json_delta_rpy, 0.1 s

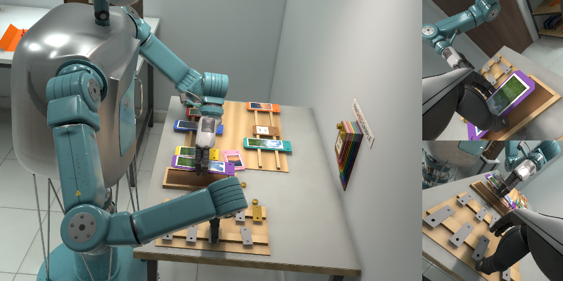R 416 -320 43, 0 3 -100, 1 100 3, 64, tips 15 7 125, 21 86 126, 4 86 125. L 366 -106 65, -1 0 -100, -1 100 0, 55, tips 15 -11 125, 21 -81 125, 4 -81 126. Base. Camera 390 -1080 808, 0 83 -56, 100 5 7

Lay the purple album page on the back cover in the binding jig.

{"left": {"position": {"x": 0.2, "y": -0.1, "z": -1.2}, "grip": 0.42}}
